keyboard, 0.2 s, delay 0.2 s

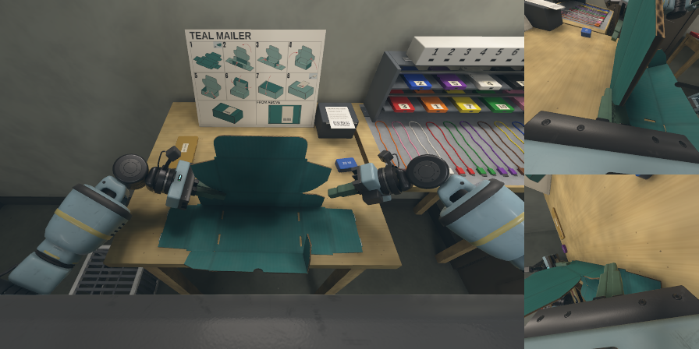R 188 495 330, -73 66 18, 67 75 -1, 0. L -106 484 321, 92 40 -1, -1 -1 -100, 2. Base. Head 0 52. Camera 1382, 0 78 62, 100 0 0

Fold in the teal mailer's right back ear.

R> a11 s21 e2 L> x1
